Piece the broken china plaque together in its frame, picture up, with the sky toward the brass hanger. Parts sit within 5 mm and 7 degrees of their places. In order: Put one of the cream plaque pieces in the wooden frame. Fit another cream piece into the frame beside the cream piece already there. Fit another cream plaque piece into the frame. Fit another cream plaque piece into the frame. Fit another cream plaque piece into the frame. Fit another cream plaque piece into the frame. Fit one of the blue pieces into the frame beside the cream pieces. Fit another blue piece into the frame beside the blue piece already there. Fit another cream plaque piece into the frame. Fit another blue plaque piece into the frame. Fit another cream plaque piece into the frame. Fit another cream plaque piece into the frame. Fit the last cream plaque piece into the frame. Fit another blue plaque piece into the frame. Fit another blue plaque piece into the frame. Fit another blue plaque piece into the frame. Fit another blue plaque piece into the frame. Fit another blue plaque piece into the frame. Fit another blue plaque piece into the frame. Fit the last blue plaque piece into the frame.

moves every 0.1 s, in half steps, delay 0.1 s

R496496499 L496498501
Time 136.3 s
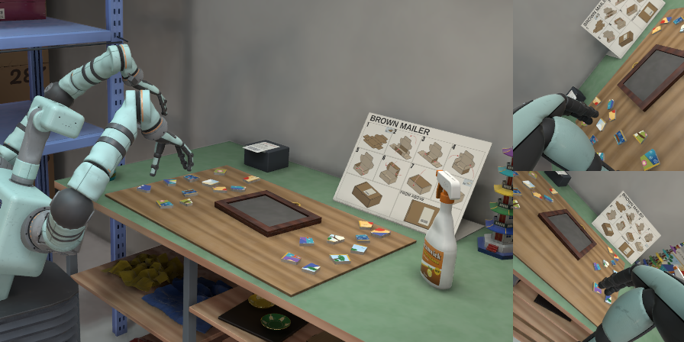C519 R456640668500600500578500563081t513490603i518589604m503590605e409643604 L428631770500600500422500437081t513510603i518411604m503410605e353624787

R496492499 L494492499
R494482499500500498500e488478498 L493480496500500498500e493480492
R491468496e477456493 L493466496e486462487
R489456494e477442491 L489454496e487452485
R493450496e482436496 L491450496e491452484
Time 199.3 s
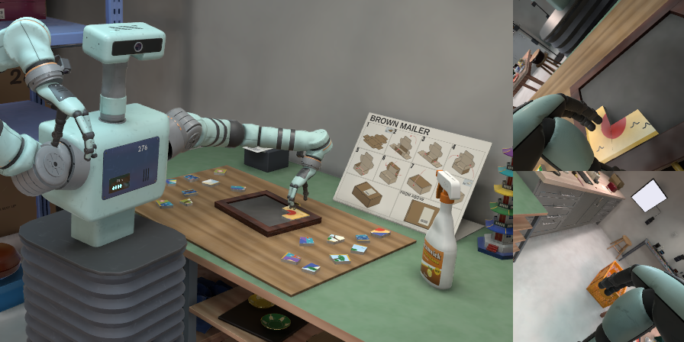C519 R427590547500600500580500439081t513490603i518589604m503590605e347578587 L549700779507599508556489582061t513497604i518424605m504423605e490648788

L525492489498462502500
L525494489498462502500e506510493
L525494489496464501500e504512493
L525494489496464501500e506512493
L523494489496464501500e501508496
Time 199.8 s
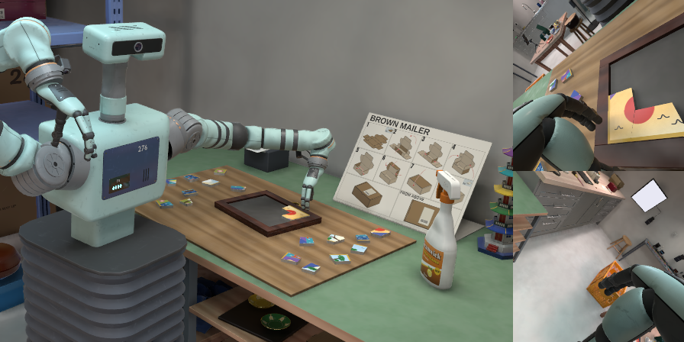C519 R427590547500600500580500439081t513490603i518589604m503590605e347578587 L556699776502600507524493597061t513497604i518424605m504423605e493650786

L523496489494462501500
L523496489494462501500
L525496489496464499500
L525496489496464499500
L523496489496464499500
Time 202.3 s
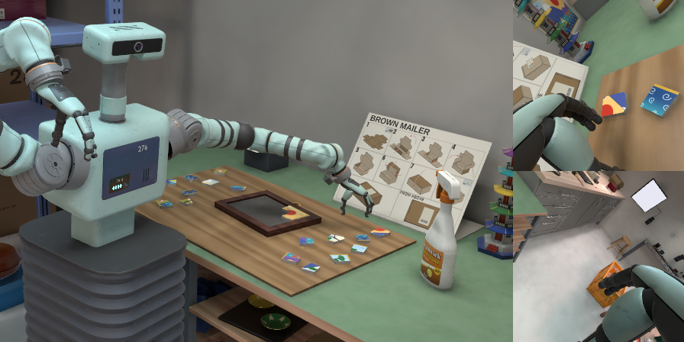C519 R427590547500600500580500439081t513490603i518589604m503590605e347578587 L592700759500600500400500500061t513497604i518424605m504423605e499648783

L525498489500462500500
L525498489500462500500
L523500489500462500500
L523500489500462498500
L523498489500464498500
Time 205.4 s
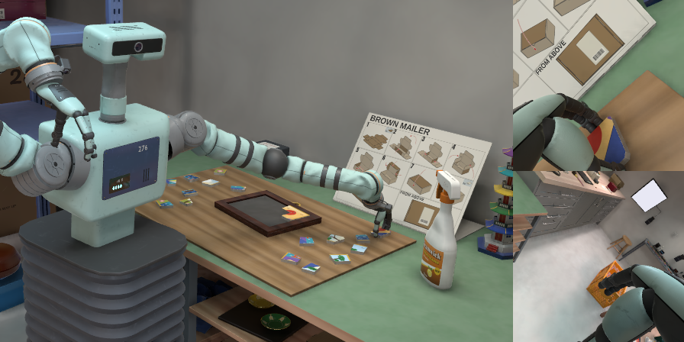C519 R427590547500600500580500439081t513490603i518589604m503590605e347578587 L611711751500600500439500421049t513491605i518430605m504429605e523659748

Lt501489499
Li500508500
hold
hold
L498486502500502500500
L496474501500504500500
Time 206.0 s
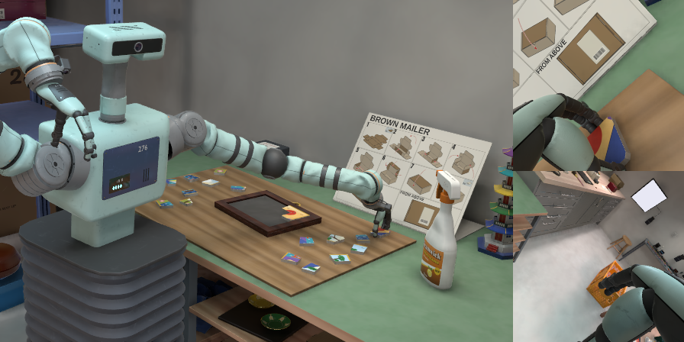C519 R427590547500600500580500439081t513490603i518589604m503590605e347578587 L610711752500600500438500421049t513491605i518430605m504430605e523659749

L485472505500508500500
L474474509500514500500
L460476514500524500500
L450478516498530500500
L443480517498534500500
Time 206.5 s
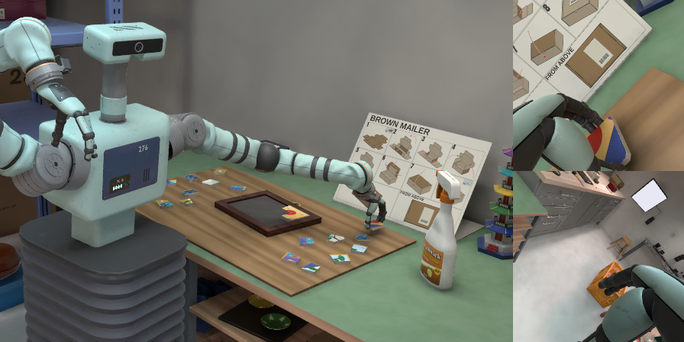C519 R427590547500600500580500439081t513490603i518589604m503590605e347578587 L602705754500600500426500433049t513491605i518430605m504430605e514657765

L441484518500538500500
L441486518500538502500
L441488518500538502500
L441490518500538502500
L439490518498538502500
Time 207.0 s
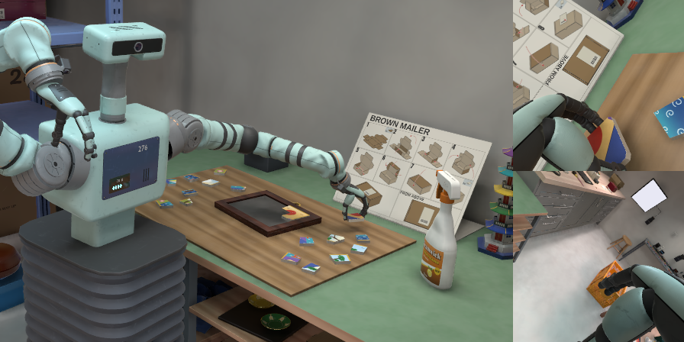C519 R427590547500600500580500439081t513490603i518589604m503590605e347578587 L588702759500600501408500461049t513491605i518430605m504430605e501650780

L439490518498536500500
L441492520500536500500
L441492520500538500500
L441492518500538500500
L441494518500536502500
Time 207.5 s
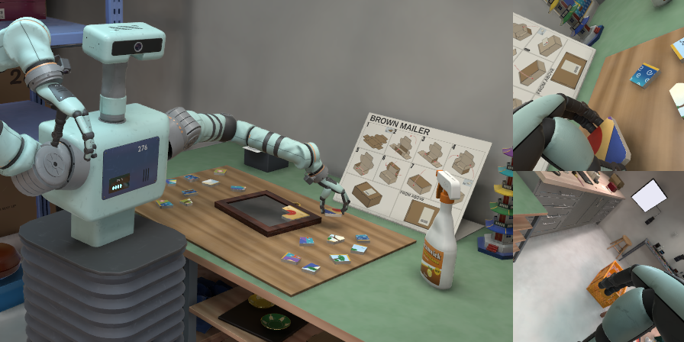C519 R427590547500600500580500439081t513490603i518589604m503590605e347578587 L570700764501600500400501499049t513491605i518430605m504430605e480644794

L443494519500536502500
L443496519500538498500
L441496518499538496500
L441496520497536495500e435508509
L443496519497536493500e434530500
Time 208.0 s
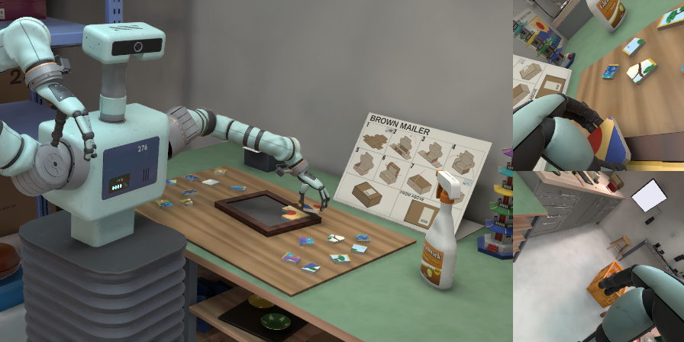C519 R427590547500600500580500439081t513490603i518589604m503590605e347578587 L556700769502600499405503531049t513491605i518430605m504430605e466642797

L445498519498536491500e434548492
L443502519495536493500e441542489
L443502517495536493500e449530489
L445502517495536493500e457524489
L450506516495534497500
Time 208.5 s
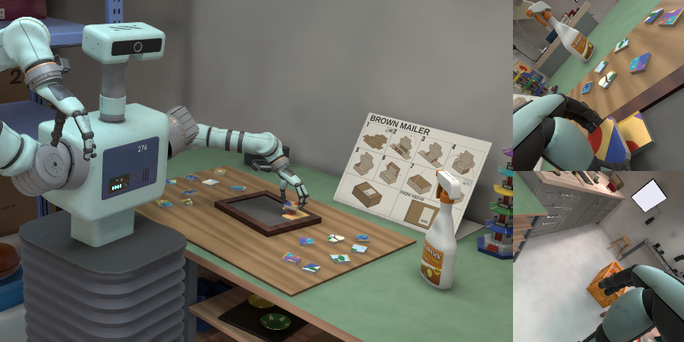C519 R427590547500600500580499439081t513490603i518589604m503590605e347578587 L539700775510599493423512563049t513491605i518430605m504430605e446653795

L456508513496530499500
L469508510500522500500
L480508506500512500500
L489506502500506502500
hold
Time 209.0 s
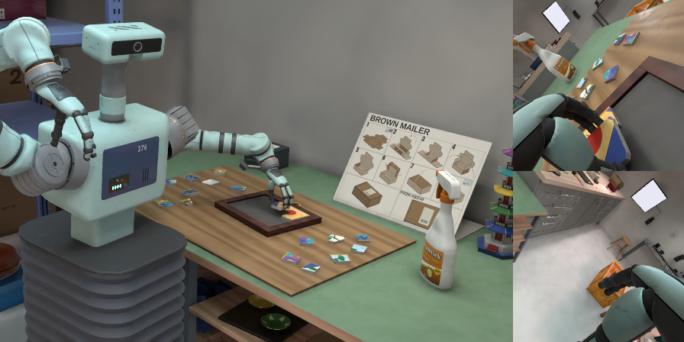C519 R427590547500600500580499439081t513490603i518589604m503590605e347578587 L531703777509599489436514575049t513491605i518430605m504430605e443655794

hold
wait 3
L502498500
hold
hold
hold
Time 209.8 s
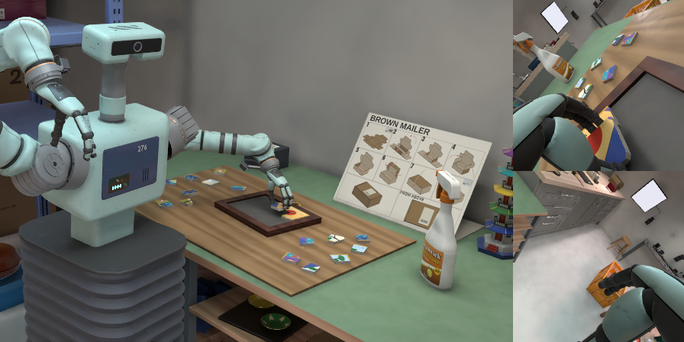C519 R427590547500600500580499439081t513490603i518589604m503590605e347578587 L531703777509599489436514575049t513491605i518430605m504430605e443655794

L500504498
L503512497500502502500
L502512498
L500510500
L500508498
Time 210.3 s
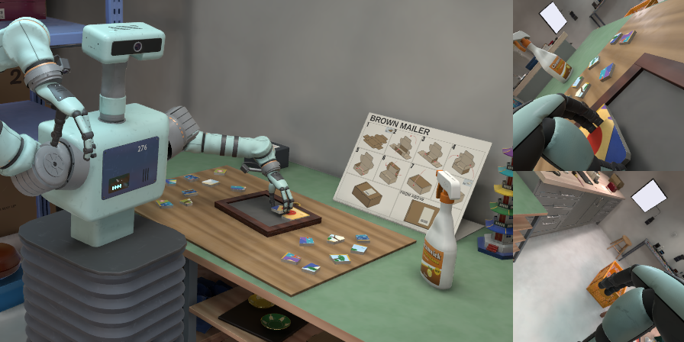C519 R427590547500600500580499439081t513490603i518589604m503590605e347578587 L532706777508599489436513576049t513491605i518430605m504430605e445656794

hold
hold
L502498500t501491500i499506500m500503500
Lt500497500i500502500m500501500
Lt500501500i500499500m500499500
Lt500501500m500498500
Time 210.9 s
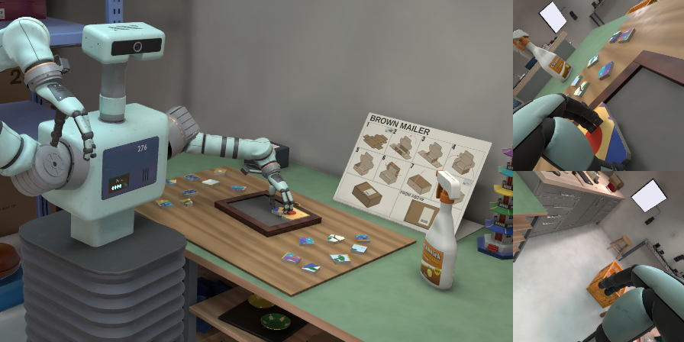C519 R427590547500600500580499439081t513490603i518589604m503590605e347578587 L532707777508599489436513576051t513493605i518430606m504429605e445657793

Lt500501500i500498500m500498500
Lt500502500i500497500m500497500
L500496498
L501496494
L504496493
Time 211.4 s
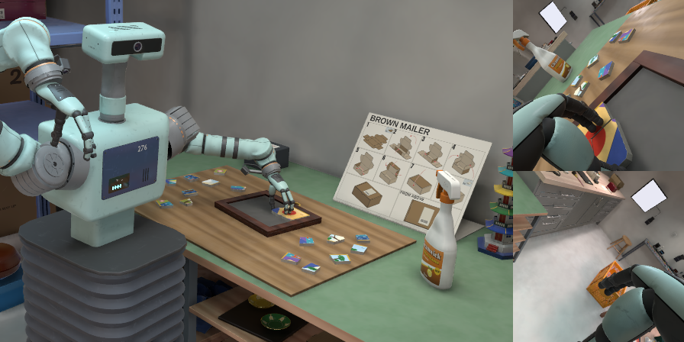C519 R427590547500600500580499439081t513490603i518589604m503590605e347578587 L532707776508599489436513576056t513495605i518427606m504426605e445657793

L505498495
L503498497
hold
L500496498
hold
hold
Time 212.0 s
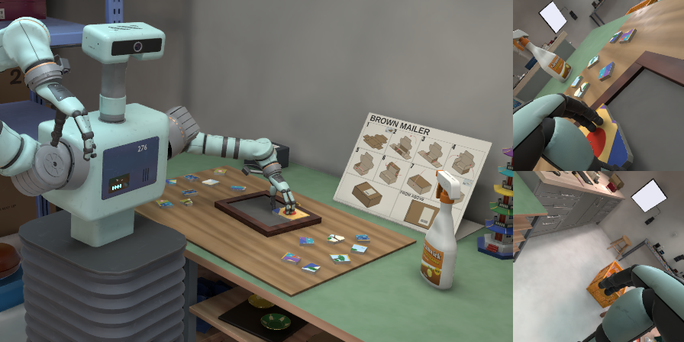C519 R427590547500600500580499439081t513490603i518589604m503590605e347578587 L533707776508599489436513576057t513495605i518426606m504426605e446657794

L498492500
L498482502
L497468503505500503500
L495458505512500509500e503466513
L492456507514500511500t500495500i500502500m500502500e506474509
L492460509512500509500t500499500i500501500m500501500e503480507
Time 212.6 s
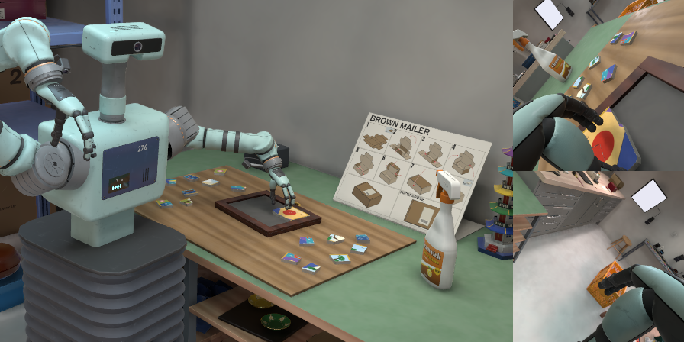C519 R427590547500600500580499439081t513490603i518589604m503590605e347578587 L532699777504600495436506576057t513495605i518426606m504426605e446651796

L495474505507500506500t500496500i500502500m500502500e501486504
Lt500501500i500499500m499500500e504498501
hold
L500498500i500499500
B499500501
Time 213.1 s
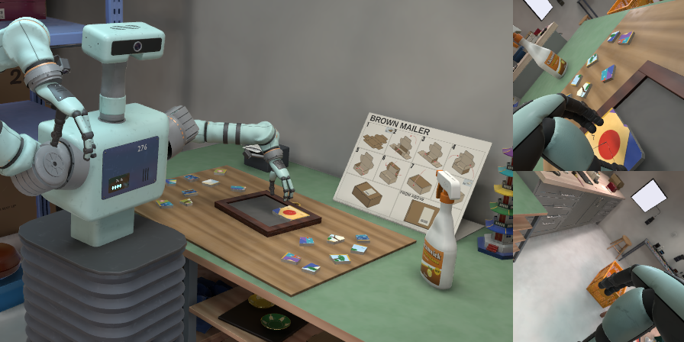C519 R427590547500600500580499439081t513490603i518589604m503590605e347578587 L531695778500600499436500577054t513493605i518427606m503427605e446650796

Lm501500500 B494498511
B485495528
B477492543
B472490551
B473490551
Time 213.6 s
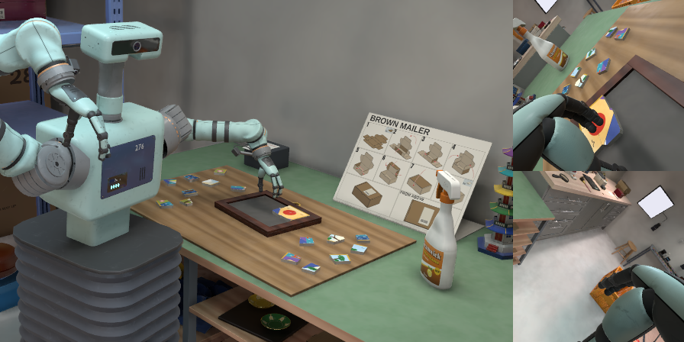C519 R433590551500600500585500447081t513490603i518589604m503590605e349578582 L514696791500600500429500570055t513494605i518427606m504427605e422650802

B478492541
B487496523
L511500494502500502500
hold
hold
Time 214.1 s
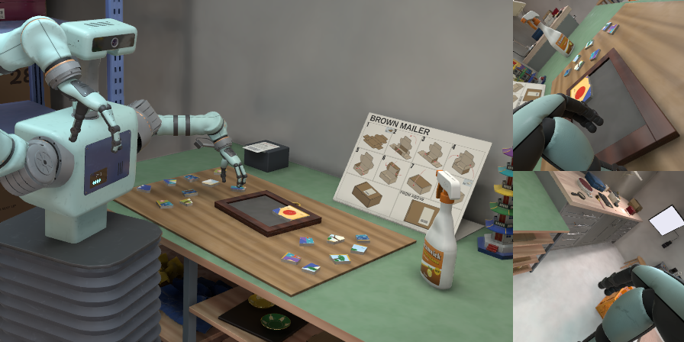C519 R436590556501600500590499456081t513490603i518589604m503590605e351577579 L493695803500600500422500562055t513494605i518427606m504427605e407649805

hold
hold
hold
hold
hold
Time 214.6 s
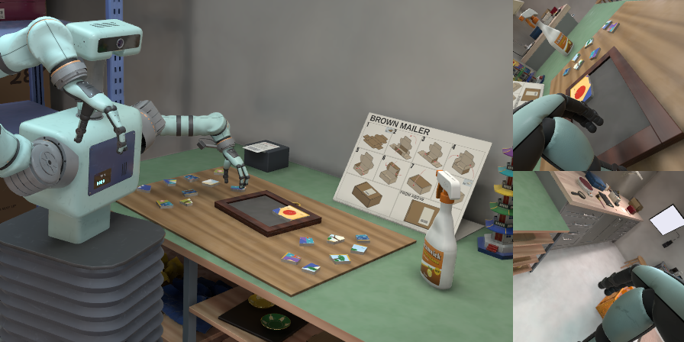C519 R436590556501600500590499456081t513490603i518589604m503590605e351578579 L493695803500600500422500562055t513494605i518427606m504427605e407649804

L504498499
hold
L497498503
L491498512e499512496
L484500525e496522491
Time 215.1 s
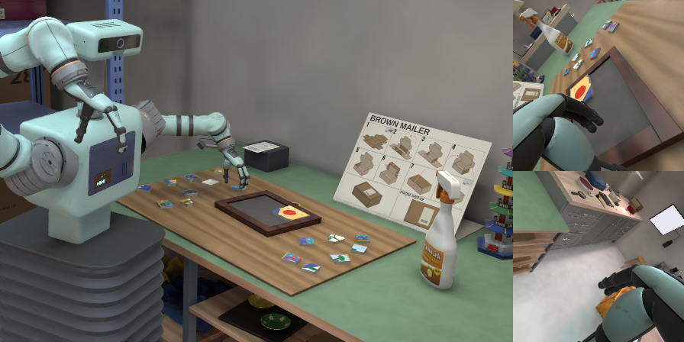C519 R437590556500600500590500456081t513490603i518589604m503590605e351578579 L493695804500600500422500562055t513494605i518427606m504427605e407650804

L479502541e495516493
L471504557e495504497
L464506572e496500499
L458506581e500500500
L457508585
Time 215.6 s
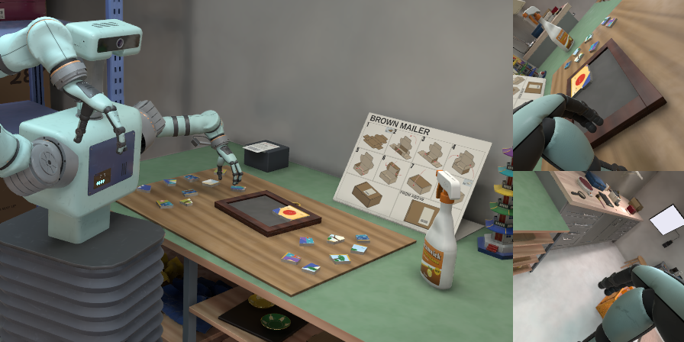C519 R437590556500600500590500456081t513490603i518589604m503590605e351578579 L486697819500600499422501562055t513494605i518427606m504427605e406653803

L457510585
L457512585
L461514578
L467516567
L475516550
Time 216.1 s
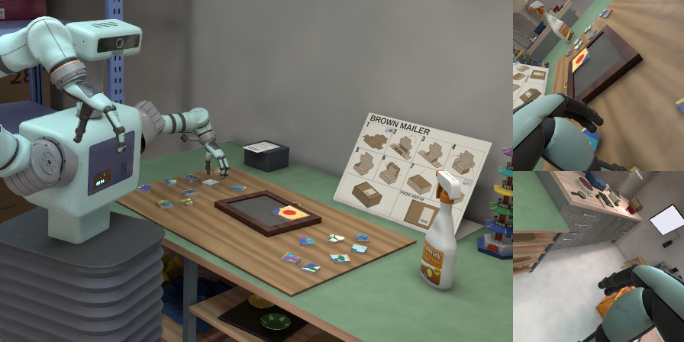C519 R437590556500600500590499456081t513490603i518589604m503590605e351578579 L475701840501600499422501562055t513494605i518427606m504427605e410652805

L485514532
L492510517
hold
hold
hold
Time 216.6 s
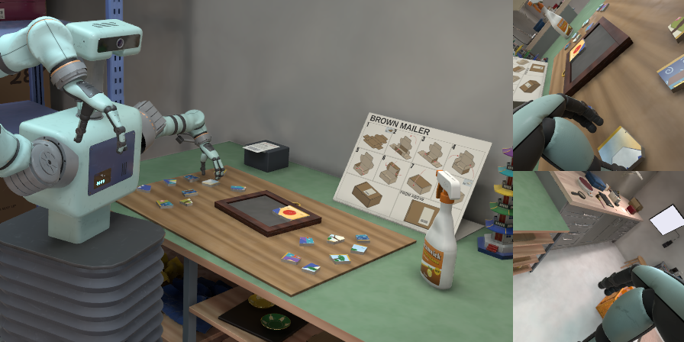C519 R437590556500600500590499456081t513490603i518589604m503590605e351578579 L471705849500600499422501562055t513494605i518427606m504427605e416652806

hold
L502510500
L502524500
L502526498
L500520498t500498500i500502500m500503500
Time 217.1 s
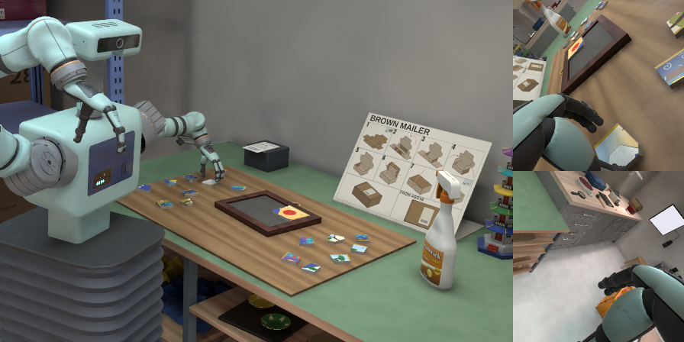C519 R437590556500600500590499456081t513490603i518589604m503590605e351578579 L471708849500600500422500562055t513494605i518427606m504427605e418655805

L500512500t500492500i500508500m500508500
L500504500t500498500i500504500m500505500
Lt500495500i500502500m500501500
Lt500491499i500504500m500502500
Lt500489498i500506499m500503499
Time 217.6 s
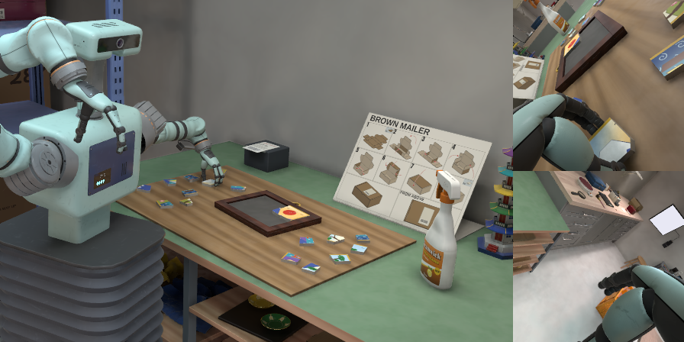C519 R437590556500600500590499456081t513490603i518589604m503590605e351578579 L471711849500600500422500562046t513489605i518432606m504432605e419656805

Lt500491499
L500496498t500490499i500508499m500506499
L500484498
L503472495500498500500t501489499
L513470486500492500500
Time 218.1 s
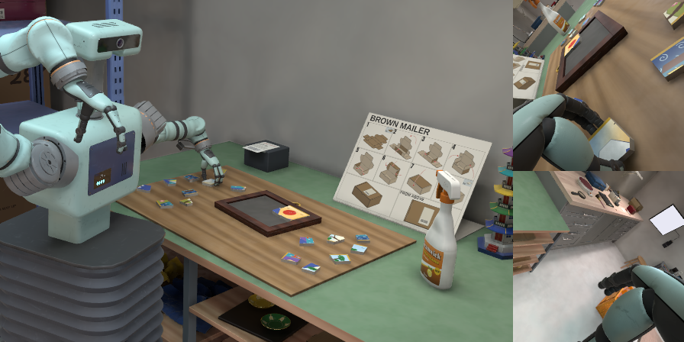C519 R437590556500600500590499456081t513490603i518589604m503590605e351578579 L471710849500600500422500562043t513488604i518433605m504433605e418655805

L523474476500486500500
L536476465500478500500
L546476455500470500500
L554480448500466498500
L557484445500464498500
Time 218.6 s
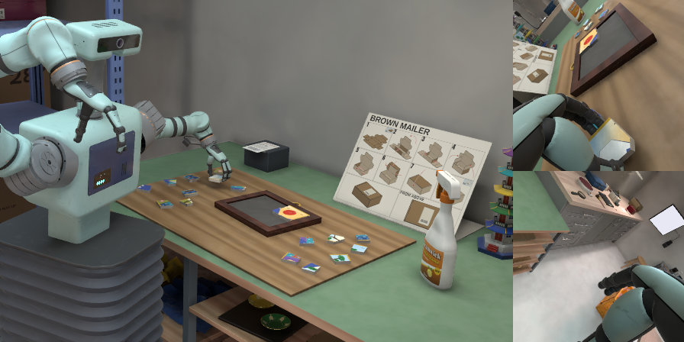C519 R437590556500600500590499456081t513490603i518589604m503590605e351578579 L479704841499600500412499548043t513488605i518433605m504433605e410654804

L559486443498462500500
L559488443498462500500
L559490443500462498500
L559492445500464498500
L559492445500464500500
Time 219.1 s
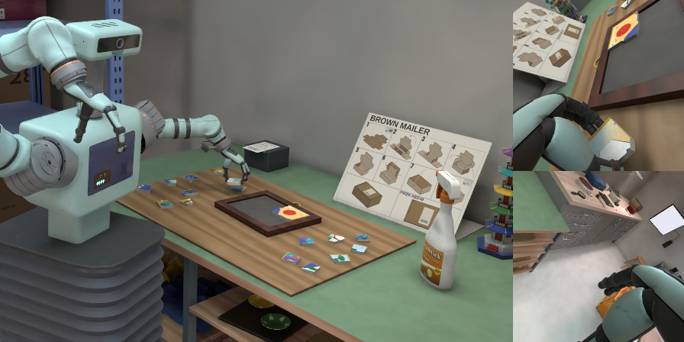C519 R437590556500600500590499456081t513490603i518589604m503590605e351578579 L495701826499600500401499514043t513488605i518433605m504433605e407652803

L559492443500462500500e530494511
L559494443498462498500
L559494445499464496500
L556496447502464492500
L556498447502464490500
